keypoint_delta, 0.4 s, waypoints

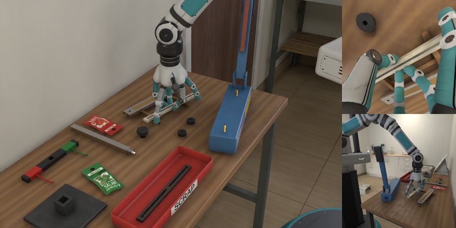R -17 699 1130, 0 100 0, -71 0 71, 16, tips 0 -15 145, 92 -30 143, 9 14 145, -9 13 145, -93 -30 143. Base. Camera 731, -1 54 84, 100 3 0

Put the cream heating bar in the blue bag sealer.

R510445494489500512509500490t500512492i497501501m495492495r505491495l503501502
